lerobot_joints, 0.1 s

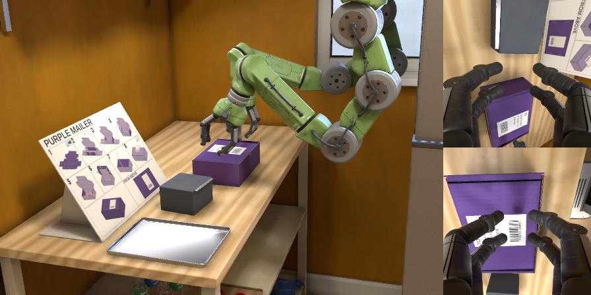R joints -16 -17 79 49 126 141 -40, 486 -83 128, 2 1 -100, -100 -2 -2, 32, tips 19 -25 147, 18 23 146, -18 23 146, -18 -23 146. L joints -3 -20 39 115 129 133 -46, 476 188 169, 47 1 -88, 88 2 47, 40, tips 19 28 146, 18 -27 147, -18 -28 147, -18 27 146. Torso joints 730. Base. Camera -104 1612 656, 35 -89 -31, -93 -35 -4
{"right_j1.pos": -15.7, "right_j2.pos": -17.0, "right_j3.pos": 78.7, "right_j4.pos": 48.7, "right_j5.pos": 125.5, "right_j6.pos": 140.7, "right_j7.pos": -40.1, "right_grip.pos": 25, "right_thumb_x.pos": 18.5, "right_thumb_y.pos": -24.7, "right_thumb_z.pos": 146.6, "right_index_x.pos": 18.4, "right_index_y.pos": 22.8, "right_index_z.pos": 146.2, "right_middle_x.pos": -18.4, "right_middle_y.pos": 22.8, "right_middle_z.pos": 146.4, "right_ring_x.pos": -18.4, "right_ring_y.pos": -22.9, "right_ring_z.pos": 146.3, "left_j1.pos": -2.9, "left_j2.pos": -20.2, "left_j3.pos": 38.7, "left_j4.pos": 114.7, "left_j5.pos": 128.7, "left_j6.pos": 133.0, "left_j7.pos": -45.6, "left_grip.pos": 31, "left_thumb_x.pos": 18.6, "left_thumb_y.pos": 28.1, "left_thumb_z.pos": 146.3, "left_index_x.pos": 18.4, "left_index_y.pos": -27.5, "left_index_z.pos": 146.7, "left_middle_x.pos": -18.4, "left_middle_y.pos": -27.7, "left_middle_z.pos": 146.6, "left_ring_x.pos": -18.4, "left_ring_y.pos": 27.1, "left_ring_z.pos": 146.4, "t1.pos": 729.8, "forward.pos": 0.0, "left.pos": 0.0, "turn_left.pos": 0.0}

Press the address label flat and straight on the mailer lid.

{"right_j1.pos": -8.7, "right_j2.pos": -20.4, "right_j3.pos": 85.0, "right_j4.pos": 47.0, "right_j5.pos": 123.3, "right_j6.pos": 143.8, "right_j7.pos": -49.4, "right_grip.pos": 32, "right_thumb_x.pos": 18.5, "right_thumb_y.pos": -28.2, "right_thumb_z.pos": 146.8, "right_index_x.pos": 18.4, "right_index_y.pos": 28.4, "right_index_z.pos": 146.2, "right_middle_x.pos": -18.4, "right_middle_y.pos": 28.1, "right_middle_z.pos": 146.5, "right_ring_x.pos": -18.4, "right_ring_y.pos": -28.2, "right_ring_z.pos": 146.3, "left_j1.pos": -2.9, "left_j2.pos": -20.1, "left_j3.pos": 38.6, "left_j4.pos": 114.5, "left_j5.pos": 128.8, "left_j6.pos": 132.9, "left_j7.pos": -45.5, "left_grip.pos": 32, "left_thumb_x.pos": 18.6, "left_thumb_y.pos": 28.4, "left_thumb_z.pos": 146.3, "left_index_x.pos": 18.4, "left_index_y.pos": -28.0, "left_index_z.pos": 146.6, "left_middle_x.pos": -18.4, "left_middle_y.pos": -28.2, "left_middle_z.pos": 146.5, "left_ring_x.pos": -18.4, "left_ring_y.pos": 28.1, "left_ring_z.pos": 146.4, "t1.pos": 729.9, "forward.pos": -0.1, "left.pos": -0.1, "turn_left.pos": 0.0}
